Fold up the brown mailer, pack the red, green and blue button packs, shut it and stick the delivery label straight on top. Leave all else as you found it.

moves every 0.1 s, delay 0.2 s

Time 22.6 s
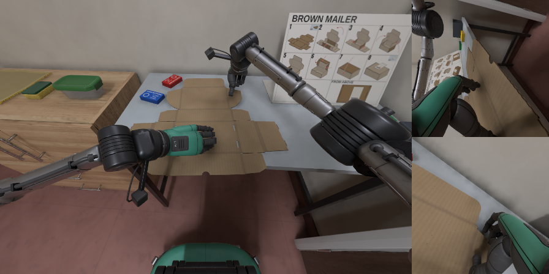C550 R525586384499600491516509598030t516516607i516577607m506544574r490540566l478539560e566547292 L488585314502573568400503500096t515512622i522394624m504393625r488392621l472395602e386563253 E500534

R500503502 Lt502495501i510503500
hold
Lt502496501i510502500
Li510502500
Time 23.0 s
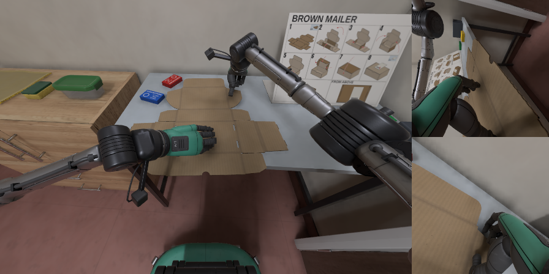C550 R525587384499600491516509598030t516516607i516577607m506544574r490540566l478539560e566547292 L488585314502573568400503500096t515512623i522395624m504393625r488392621l472395602e386563253 E500534

Lt502498500i511501499
Li511500499
Li511499499
Li511499499
R501502503498500500500 Lt503498501i511498499
R501505506493499501500 Li511498498
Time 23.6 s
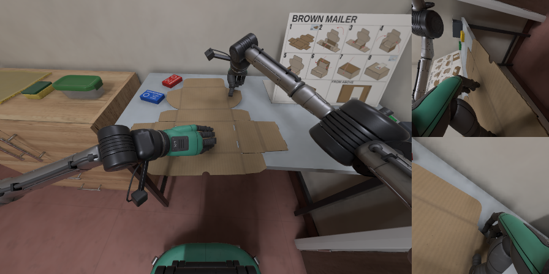C550 R525587384499600491516509598030t516516607i516577607m506544574r490540566l478539560e566547291 L488586314502573568400503500096t515510623i521394624m504393625r488392621l472395602e387563253 E500534

R499507505490499502500 Li511497498
R498505495490499502500 Li511497498
R499499486492498501500 Li511496498
R503485486497494500500 L501512500t504499500i511496497
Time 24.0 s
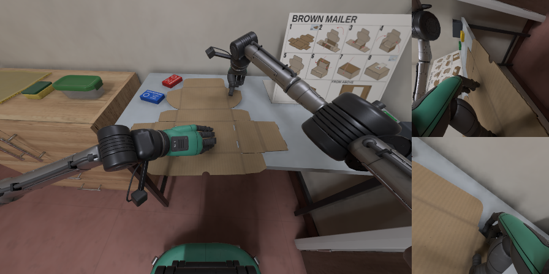C550 R525588385497599483515517597030t515516607i516577607m506544574r490540566l478539560e559544293 L488586314502573568400503500096t515510623i521393624m504393625r488392621l472395602e386563253 E500534

R504470489501488500500 Li511496497
R505459488502484500500e526490498 Li511495497
R505455483502482500500 Li512495497
R506456477503481501500 Li512495497
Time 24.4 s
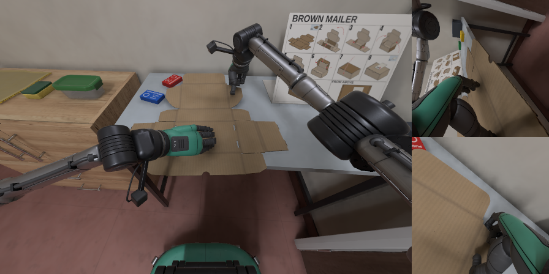C550 R526582380499598478506522597030t516516607i516578607m506544574r490540566l478539560e564544292 L488586314502573568400502500096t515510623i521393624m504393625r488392621l472395602e387563253 E500534

R507460473504481501500 Lt502501501i506497499
R507465470504481501500i500499500 Lt501501500i501502501m500501500
R507470468504481501500 Lt501497501i500505502m500503500
R508476467503481502500 Lt502494501i502506502
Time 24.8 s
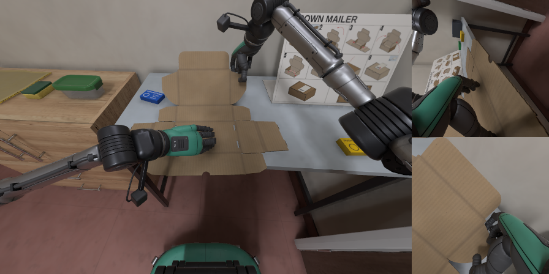C550 R528564370504599483479517596031t516516607i516579608m506544574r490540566l478539560e577541290 L488586314502573568400502500096t515510623i521393623m504393625r488392621l472395602e387563253 E500534

R508482468503481502500i500498499 Lt503495501
R508488470503481503500i500497499 L500511503t503496501m500502500r500503500l500502501
R508493473502481503500e523504485 Lt504499501m500501500r500507500l500505503
R507496477501481501500 L499512503t504500500i505505502l500504502
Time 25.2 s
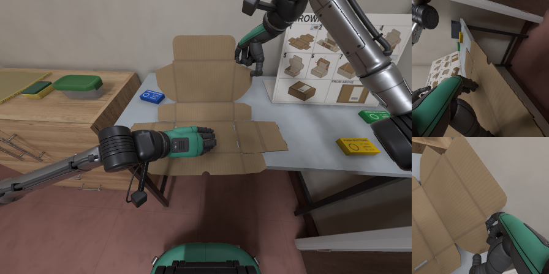C550 R531552356506599491453510588031t516516607i516579608m506544574r490540566l478539560e589542285 L488586314502573568400501501096t511510623i516392623m504395625r488392621l472395602e387563253 E500534

R506498480500481500500i500497500 L499512503t504499502i505503502m501498500r500497500l500498499
R504502482499481500500 Lt505499501
R504505485499481500500 L499512502t505497502i506504502
R504508487499481500500
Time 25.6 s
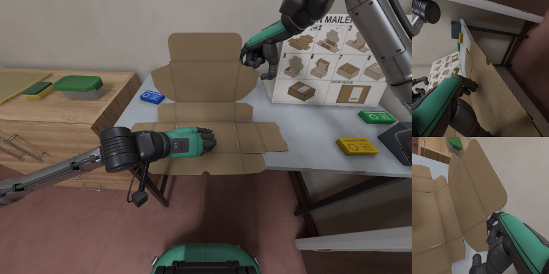C550 R533550346506600496430507572030t516516607i516578607m506544574r490540566l478539560e596544280 L488587314502573568400502502096t510510622i515392623m503396625r488398621l472401605e386563253 E500534

R504512489499481500500 L499512503t506499501
R502517492499481500500 L499512503t506500501
R500520495499481500500i499500500 Lt506501501i507503502
R499523497500481500500 Lm501499500
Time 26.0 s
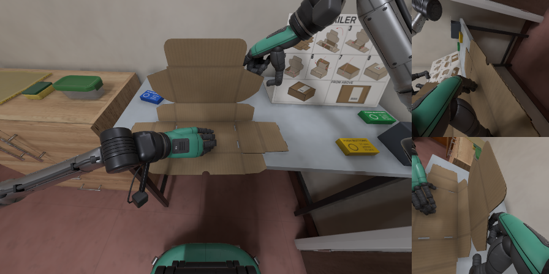C550 R535552340507600497413507549030t516516607i516576607m506544574r490540566l478539560e599547277 L488587314502573568400501501096t509510623i514392623m503395625r488393621l472396602e387563253 E500534

R498526498500481500500i499501500 Lt506501500
R497529500500481500500
R495531500499482500500
R494530498499486499500i499501500 Lt506502501
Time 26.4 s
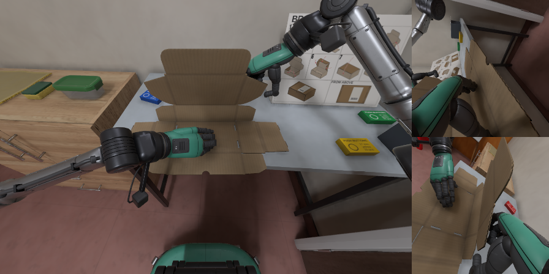C550 R535561337507600499403507524030t516516607i516577607m506544574r490540566l478539560e598551276 L488587314502573568400502501096t509510623i514392623m503395625r488393621l472396602e387563253 E500534

R493526495500490499500 L499512502
R495520493500494500500
R496513494i499502501
R498504506
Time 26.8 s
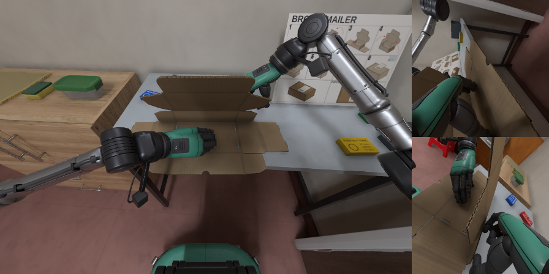C550 R532573336507600500400507503030t516516607i516577607m506544574r490540566l478539560e596555276 L488587314502573568400502501096t508510623i514392623m503395625r488393621l472396602e387563253 E500534

R499498520i499504503
R500497530i498505504 L499513502
R501501533i498506504
R505506533i498507504
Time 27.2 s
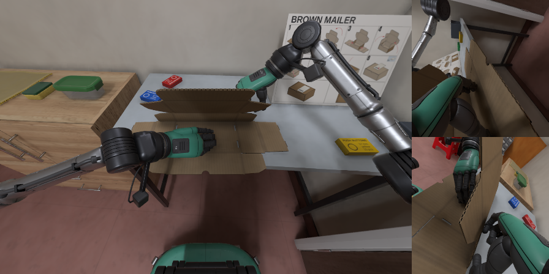C550 R531574337506600500400506500029t516516607i517574605m506544574r490540566l478539560e594556277 L488587314502573568400502501096t508510623i514392623m503395625r488393621l472396602e387563253 E500534

R510508531i498506503
R518503524i500500499
R525501516501502499500i501497498
R528500511501505500500
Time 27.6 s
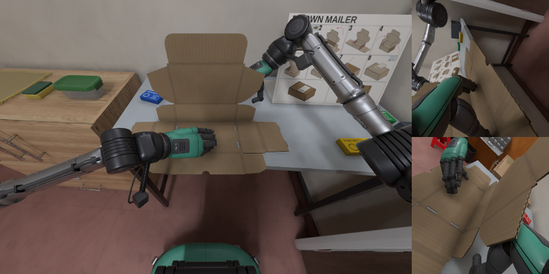C550 R533575349507600499400507500032t516516607i515581610m506544574r490540566l478539560e587552283 L488587314502573568400502501096t508510623i514392623m503395625r488393621l472396602e387563253 E500534

R528500509501508501500e516497492
R529501505502512502500
R529501502502516503500
R529500500502518503500
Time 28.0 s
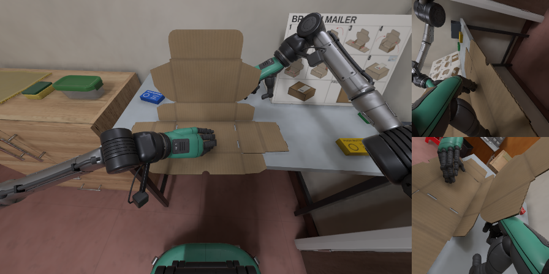C550 R543574354506600500400506506031t516516607i516578608m506544574r490540566l478539560e590550282 L488587314502573568400502501096t508510623i514392623m503395625r488393621l472396602e387563253 E500534

R527501498502518503500
R522500493502517503500
R516500488501517503500
R509499482501517503500
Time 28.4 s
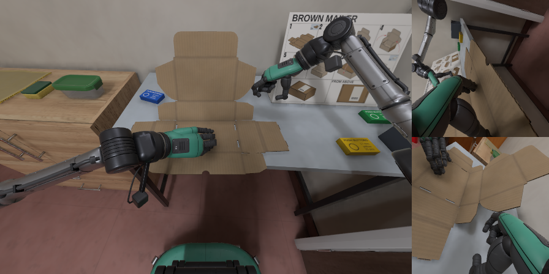C550 R555574354503600502405502531030t516516607i516578608m506544574r490540566l478539560e600552274 L488587314502573568400502501096t508510623i514392623m503395625r488393621l472396602e387563253 E500534

R504498477502517504500
R501497474502518504500
R500498473501518503500
R500498473501517503500
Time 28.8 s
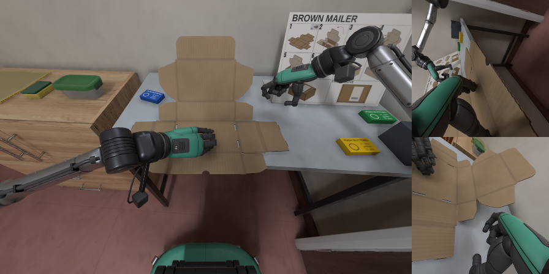C550 R559573346499600505416496553030t516516607i516578608m506544574r490540566l478539560e611554261 L488587314502573568400502501096t508510623i514392623m503395625r488393621l472396602e387563253 E500534

R499498473501517503500
R499497473501517504500
R499497474502517504500
R500498474502517503500
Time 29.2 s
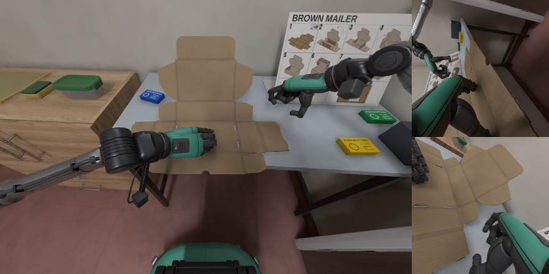C550 R559572334496600508433491573030t516516607i516578608m506544574r490540566l478539560e621549246 L488587314502573568400502501096t508510623i514392623m503395625r488393621l472396602e387563253 E500534

R499498475501515503500
R499499485500509502500
hold
hold
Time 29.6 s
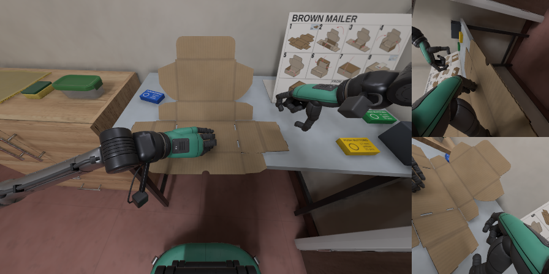C550 R559570323495599513453486587030t516516607i516578608m506544574r490540566l478539560e627535231 L488587314502573568400502501096t508510623i514392623m503395625r488393621l472396602e387563253 E500534

hold
hold
hold
hold
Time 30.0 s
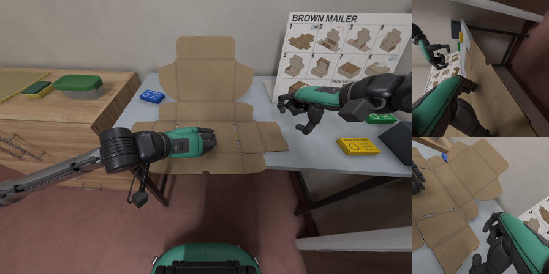C550 R559570321494599513455486588030t516516607i516578608m506544574r490540566l478539560e627532230 L488587314502573568400502501096t508510623i514392623m503395625r488393621l472396602e387563253 E500534

R501500502
hold
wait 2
R500497502e500497500 L498509503e504501500
R500489501e499493499 L498501502e505496498
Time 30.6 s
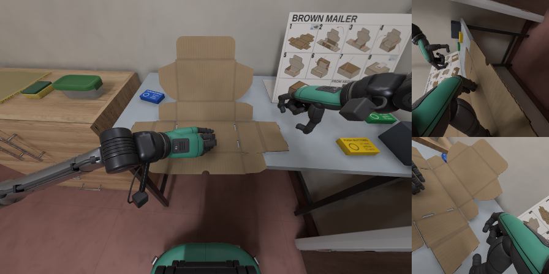C550 R559570321494599513455486588030t516516607i516578608m506544574r490540566l478539560e627532230 L488587314502573568400502501096t508510623i514392623m503395625r488393621l472396602e387563253 E500534

R500479501501500500500e499490498 L499490502499499503500e506488496
R500475499e498491499 L500480501e506482495
R500473499e497491500 L500474500m500499500e506478495
R501477499e497491500 L500477499t501501500i500499500e505478494
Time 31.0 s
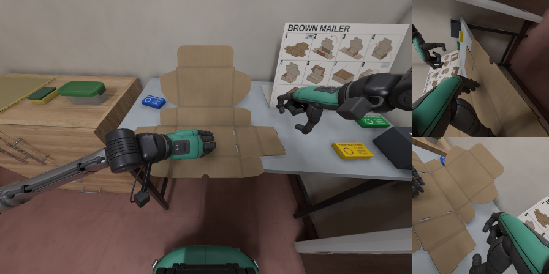C549 R559569324494599513455485588030t516516607i516578608m506544574r490540566l478539560e627536231 L488589316500574568400500500096t514511623i521394624m504394625r488393621l472396602e387567254 E500534

R500481500e496491500 L500481500500500501500e503478493
R500482501e496491500 L500481500e503478493
R500482501e495492501 L500482500e503479493
R500488501499500500500e495493500 L500487500499500500500e504482492
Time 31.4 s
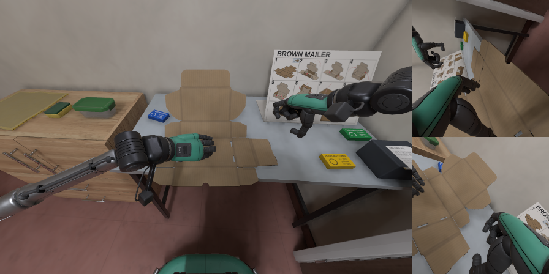C546 R559572330494599513455485588030t516516607i516578608m506544574r490540566l478539560e626544237 L488592322499573568400499500096t515512623i521395624m504393625r488393621l472396602e389570257 E500534

R500496501e496497500 Le503489493
hold
L500503500
hold
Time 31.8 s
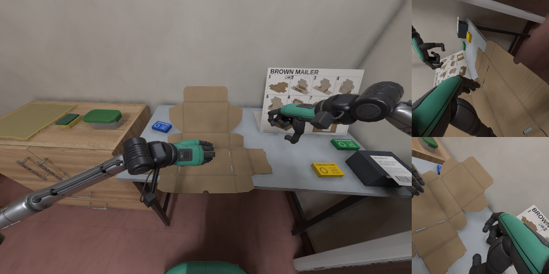C543 R559577334494599513455486588030t516516607i516578608m506544574r490540566l478539560e624551242 L488597327499574567400499500096t515512623i521395624m504393625r488393621l472396602e391572259 E500534

R500499500
R499500498500501500500 L499499500499500500500t500497501i500502501m500502500r500502500l500501501
R489508491501503501500 L498500504494497499500t500492501i500508501m500507500r500507500l500505503
R477519482503506501500 L495502510488493497500t500487501i500512501m500512500r500512500l500508504
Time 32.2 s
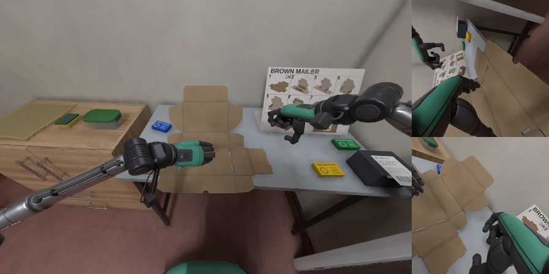C543 R559577334494599513455486588030t516516607i516578608m506544574r490540566l478539560e624551241 L488597326499574567400499500096t515512623i521395624m504393625r488393621l472396602e391572258 E500534

R469525476504508501500 L494504513485491496500t500488500i500512500m500512500r500512500
R468526475505509501500 L493505514484490496500t500489500i500510500m500512500r500512500l500508504
R468526482505509501500 L494505514483490496500t500498500i500500499m500502500r500507500l500506503
R468526492505509501500 L494505513483490497500t500485500i500507500m500504500r500507500l500508503
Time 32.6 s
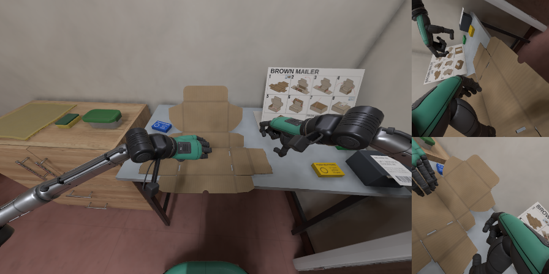C543 R549585327494598517464482592030t516516607i516578608m506544574r490540566l478539560e624552239 L486599330497585553400502490076t515499624i521409626m504406625r488406622l472404606e393572261 E500534

R468526497505509501500 L494505514484490497500t500495500i500503500m500503500r500503500
R468526496505509501500 L493506514484490496500i500505500m500505500r500503500
R467526488505509501500 L494506513484490496500t500501500i500501500m500501500
R466526481505509501500 L496508511484490496500t500502500m500503500l500498499
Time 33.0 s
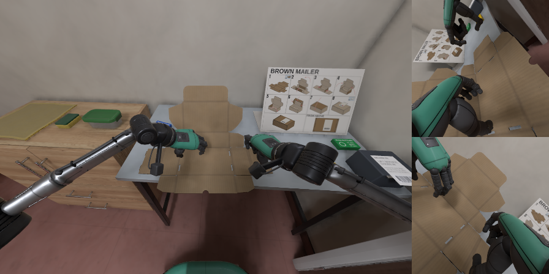C543 R536596323495597525477475594030t516516607i516578608m506544574r490540566l478539560e617568242 L483601335495595530403503475060t515489625i521414625m504411625r488413622l473414610e396572265 E500534

R471522478504508501500 L498510509484491496500
R478517478503506501500 L498512508485491496500
R483515479503504500500 L499513507490494498500
R484516480503504500500 L500513505496497500500l499498499
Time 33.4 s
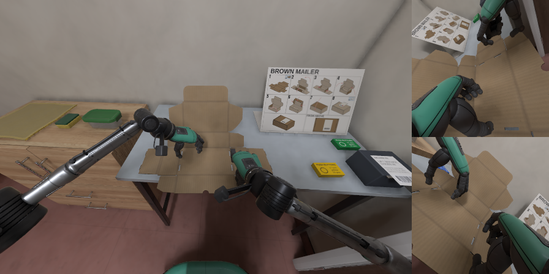C543 R523606316497595531489469594030t516516607i516578608m506544574r490540566l478539560e604585241 L482606338499600506408501461061t515491624i521415625m504415625r488414622l473416610e401573269 E500534

R483524481503506500500e483516488 L500509502l499496499
R482532484504508501500e481517487 L500504500500500500500l499497499
R488525490 Ll499496499
R495513495501502500500t502499500
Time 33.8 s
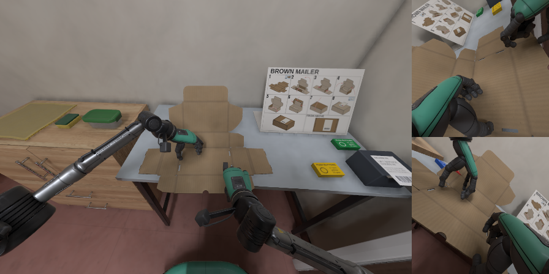C543 R516614307499593536496464593030t515516607i516578608m506544574r490540566l478539560e597592236 L481610340500600500410499457061t515491624i521415625m504415625r488414622l473415611e404574271 E500534

Rt501500500
hold
hold
hold
Ll500498499
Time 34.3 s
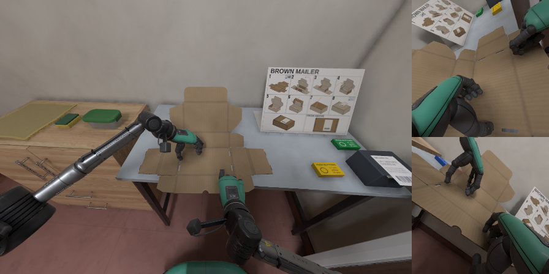C543 R514619306500593538500462593030t516516607i516578608m506544574r490540566l478539560e593595234 L481610340500600500410500457061t515491624i521415625m504415625r488414622l473414610e404574271 E500534

R500499500
hold
Ll499498499
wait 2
L500501500l500497499
L500503500l499496499
L500506500l500497499
L500507500l499496499
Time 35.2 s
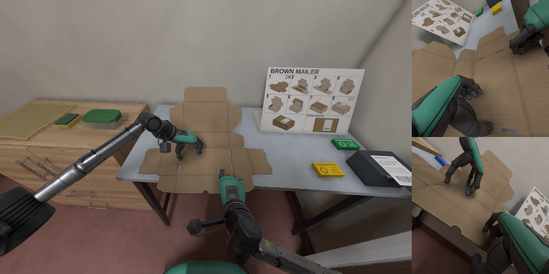C543 R514619306500593538500462593030t516516607i516578608m506544574r490540566l478539560e594595234 L481610340500600500410500457061t515491624i521415625m504415625r488414622l473416611e404574271 E500534

L500507500
L499509499
R500500500 L499511499
L499512499l499498499
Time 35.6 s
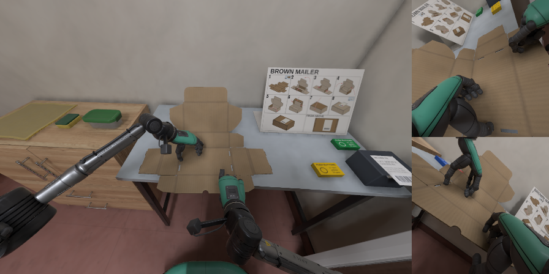C543 R514619306500593538500462593030t516516607i516578608m506544574r490540566l478539560e593595234 L482612340500600500409500457061t515492624i521415625m504416625r488414622l473413610e404575271 E500534

L499513499t499499500
hold
Lm499498501l500498499
Ll500498499
Lt500498501l500497499
R500500508 Lt500497501m499497501l499497499
R501500523 L498514500i501499500
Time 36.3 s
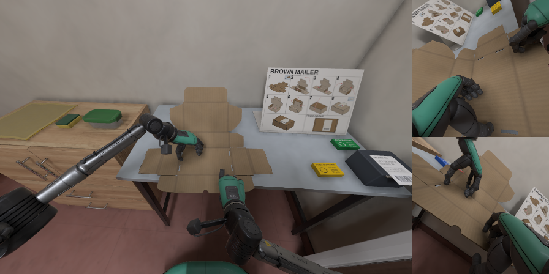C543 R514619306500593538500462593030t516516607i516578608m506544574r490540566l478539560e594595234 L482612341500600501410500457061t515492624i521416625m504416625r488414622l473415610e404575271 E500534

R501496530498501500500
R500486520497500500500
R499477511496500500500 L498515499m500497501l500497499
R500470513496500500500 Lt499496500l499496499
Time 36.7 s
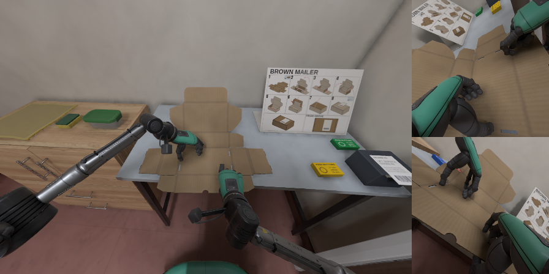C543 R514618313500593537500463593030t516516607i516578608m506544574r490540566l478539560e592596238 L482612341500600501410500457061t515492625i521416625m504416625r488414622l473416611e404575271 E500534

R499468520496500501500e489499525 L498514499m500496501l499497499
R499471527t500502498e489497528 Ll499496499
R499477531t500503498e489496525
R500484530502500500500 Ll500497499
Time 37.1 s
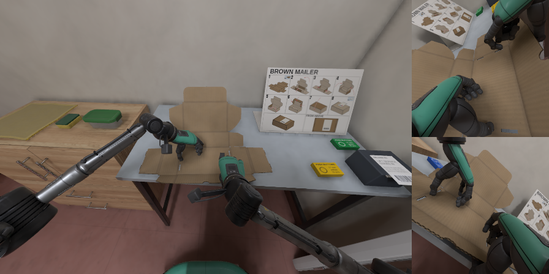C543 R514608318500595532500468595032t516514608i516578608m506544574r490540566l478539560e588596245 L482612341500600501410500457061t516492625i521415625m504416625r488414622l473415610e404575271 E500534

R500491526504501500500t501503498 Lt497498500m501498501l500498499
R500497521505501500500
R501500514503500500500t500503498
R506501503497500500500 Lm502500501l499498499
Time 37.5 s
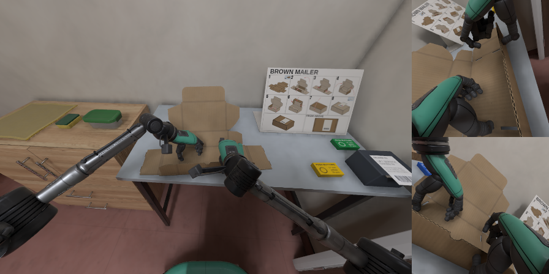C543 R514602329500594534500466594031t516515607i516578608m506544574r490540566l478539560e585595252 L482612341500600501410500457060t516490624i521415625m503413625r488414622l473414610e404575271 E500534

R512502491492500500500 Lt497500500i499501500l499497499
R519506481488500500500t499500499 Lt496500500l499497499
R525511475488500500500 Lm501501501
R531516475490500500500 Lt496500500l499497499
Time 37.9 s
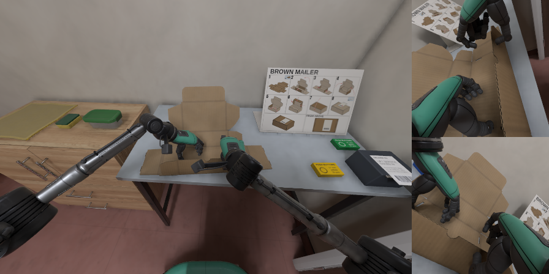C543 R516602330500595531500469595028t517518606i516578608m506544574r490540566l478539560e587594252 L482612341500600501410500457060t516490624i521415625m504413625r488414622l473416611e404575271 E500534

R535521481495500499500t499499500e537484470 Lt496501500m501501501l499496499
R538527496502500499500t500498500e539478468 Lm501502501
R534523511506500500500 Lt495501500i501500500
R521506520506500500500t500498501
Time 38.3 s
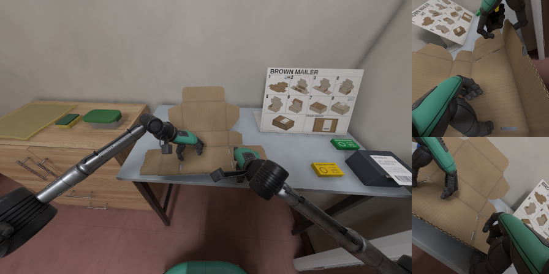C543 R528608319500598519500481598028t516518606i516578608m506544574r490540566l478539560e598590243 L482612341500600501410500457060t516490624i521416625m504414625r488414622l473416611e404575271 E500534

R506489525505500500500t499496503i499502503 L497515498l499497499
R494479528 L497515498l500498499
R486477529499500500500t499496505i499503505 Lm501502501
R478479525495501500500t500496505i500503504
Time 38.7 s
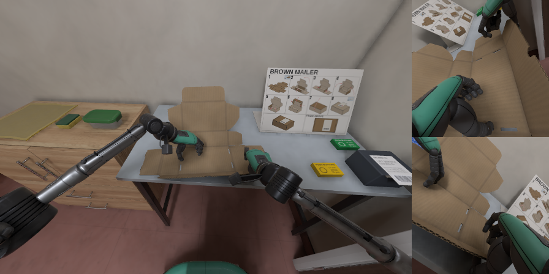C543 R537611326499596527500473596031t516515607i516579608m506544574r490540566l478539560e605585238 L482612341500600501410500457061t516491624i521416625m504414625r488414622l473414610e404575271 E500534

R471484518491501500500t500496507i500504506 Lm500502501l499497499
R466490510488500500500t500497506i500504505 Li499500500l499497499
R467496503487500500500t501497505i500503505 Lt495500500
R470504497488500500500t501498505i500503505 Ll499497499
